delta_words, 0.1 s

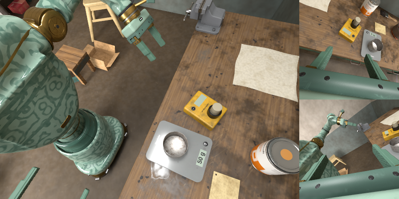R -235 390 -4, 36 7 93, 86 37 -36, 110. L -14 427 406, 57 72 -40, -38 -20 -90, 79. Camera 674, -8 89 45, 100 9 0

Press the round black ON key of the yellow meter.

R left 1 L right 23 down 17 near 22 tipaway 1 cw 2 tipright 1 close 11
